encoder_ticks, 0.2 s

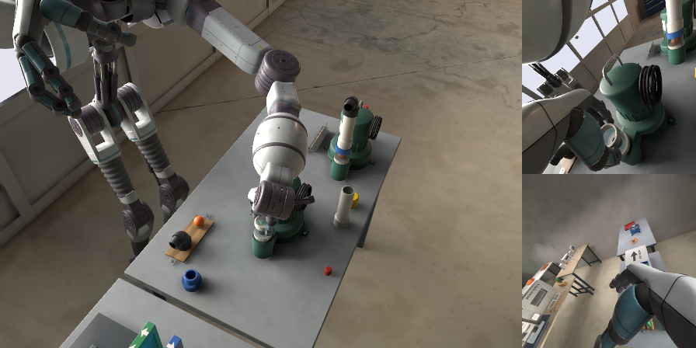R joints 21 121 25 125 -99 70 -25, 619 -372 784, 79 34 -51, 22 -93 -28, 119, tips 21 -14 152, 30 130 154, 6 130 155. L joints 88 8 -87 64 90 -114 -150, 673 -29 145, 0 0 -100, 87 -49 1, 48, tips 24 -23 153, 34 -91 155, 9 -92 154. Torso joints 514. Base. Camera 1171 -657 1125, -45 55 -70, 77 64 1
2291,3429,2338,3466,922,2844,1766,119,21,-14,152,30,130,154,6,130,155,3053,2137,1056,2774,3070,752,339,48,24,-23,153,34,-91,155,9,-92,154,514,0,0,2048

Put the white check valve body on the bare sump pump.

2290,3431,2339,3466,923,2843,1767,119,21,-14,152,30,130,154,6,130,155,3017,2169,1137,2763,3132,809,574,61,22,-18,153,34,-98,155,9,-98,154,514,0,0,2048
